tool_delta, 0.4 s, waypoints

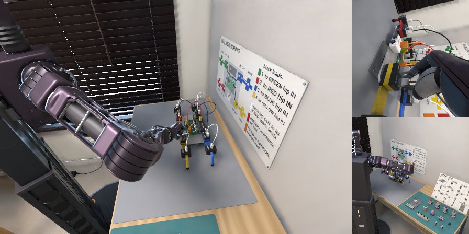R -5 534 555, 61 78 15, 8 -25 97, 0, tips 8 31 103, 15 50 106, 5 37 55, -8 35 48, -18 35 44. Base. Camera 646, -5 60 80, 100 8 0

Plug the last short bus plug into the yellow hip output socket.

R500499501500500500510t505492501i498505499m500499507r500499506l501498505 B500500500
